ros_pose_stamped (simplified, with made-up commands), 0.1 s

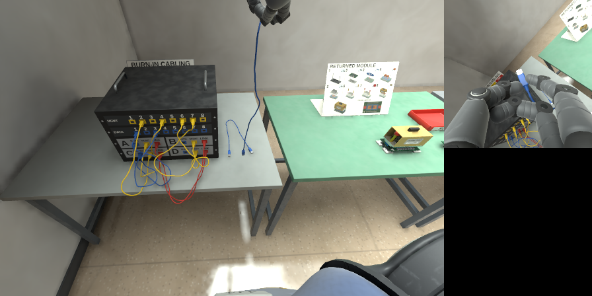R 677 -254 1464, 80 -21 -56, -57 -53 -62, 0, tips 0 -2 167, 15 23 178, -15 -25 119. Base. Head -14 46. Camera 135 -26 1571, 67 -16 -73, -24 -97 0
pose: {position: {x: 0.6771, y: -0.2541, z: 1.4639}, orientation: {x: -0.751, y: 0.463, z: -0.450, w: 0.138}}
gripper: {position: 0.0000}
thumb: {thumb_x: 0.0000, thumb_y: -0.0024, thumb_z: 0.1675}
index: {index_x: 0.0152, index_y: 0.0235, index_z: 0.1777}
middle: {middle_x: -0.0152, middle_y: -0.0251, middle_z: 0.1189}
base: {forward: 0.0000, left: 0.0000, turn_left: 0.000}
head: {pan: -0.240, tilt: 0.806}

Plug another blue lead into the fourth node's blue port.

pose: {position: {x: 0.6774, y: -0.2543, z: 1.4634}, orientation: {x: -0.752, y: 0.463, z: -0.449, w: 0.138}}
thumb: {thumb_x: 0.0000, thumb_y: 0.0124, thumb_z: 0.1570}
index: {index_x: 0.0152, index_y: 0.0028, index_z: 0.1703}
middle: {middle_x: -0.0152, middle_y: -0.0252, middle_z: 0.1187}
base: {forward: -0.0503, left: 0.0214, turn_left: -0.004}
head: {pan: -0.238, tilt: 0.806}
